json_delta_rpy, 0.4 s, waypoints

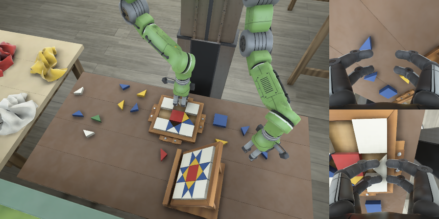R 178 -49 36, 0 0 -100, -100 -1 0, 10, tips 19 -15 131, 18 11 130, -18 11 130, -18 -12 131. L 352 301 62, 0 0 -100, 69 -72 0, 39, tips 18 28 131, 18 -28 131, -18 -28 130, -18 28 131. Base. Camera 776 88 914, -51 -19 -84, -29 96 -4

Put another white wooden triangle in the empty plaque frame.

{"right": {"position": {"x": 0.6, "y": -0.3, "z": -9.8}, "grip": 0.00, "thumb": {"thumb_x": -0.2, "thumb_y": 4.8, "thumb_z": -3.1}, "index": {"index_x": 0.0, "index_y": -9.0, "index_z": -5.3}, "middle": {"middle_x": 0.0, "middle_y": -8.3, "middle_z": -4.7}, "ring": {"ring_x": 0.0, "ring_y": 10.0, "ring_z": -5.7}}, "left": {"position": {"x": -0.2, "y": -0.2, "z": 0.0}, "rotation": {"roll": 0.0, "pitch": 0.1, "yaw": 0.0}, "thumb": {"thumb_x": 0.0, "thumb_y": -0.2, "thumb_z": 0.0}, "index": {"index_x": 0.0, "index_y": 0.2, "index_z": 0.1}, "middle": {"middle_x": 0.0, "middle_y": 0.5, "middle_z": 0.1}, "ring": {"ring_x": 0.0, "ring_y": -0.4, "ring_z": 0.1}}, "base": {"forward": -0.1, "left": 0.0, "turn_left": 0.0}}
